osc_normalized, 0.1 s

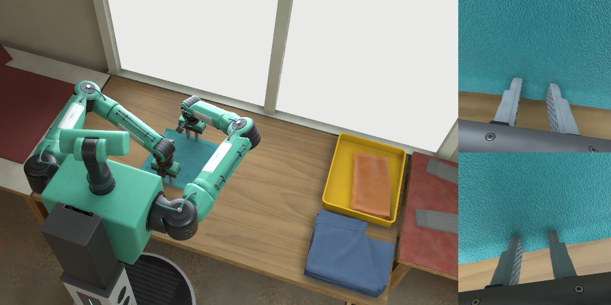R 648 -50 16, -1 1 -100, 6 100 1, 30. L 400 -34 16, 0 0 -100, -6 -100 0, 29. Base. Camera -609 -608 1780, 56 17 -81, 33 -94 3

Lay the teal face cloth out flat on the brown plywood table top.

[0.000, 0.000, 0.000, 0.000, 0.000, 0.000, 0.46, 0.000, 0.000, 0.000, 0.000, 0.000, 0.000, 0.45, 0.000, 0.000, 0.000]
